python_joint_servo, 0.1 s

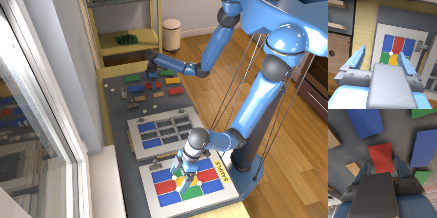R joints 29 10 96 0 -107 -21, 442 -415 34, -1 0 -100, -13 -99 0, 70. L joints 22 18 118 1 -112 -22, 528 398 219, 37 14 -92, 3 -99 -14, 94. Torso joints 711. Base. Camera 701 870 1152, -17 -67 -72, -96 26 -1
right.servo_j([0.502, 0.173, 1.684, -0.004, -1.861, -0.368])
right.gripper.move(0.070)
left.servo_j([0.391, 0.314, 2.059, 0.011, -1.963, -0.384])
left.gripper.move(0.094)
torso.move(0.711)
base.move(0.000, 0.000, 0.000)

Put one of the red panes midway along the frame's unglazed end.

right.servo_j([0.502, 0.173, 1.683, -0.004, -1.860, -0.368])
right.gripper.move(0.030)
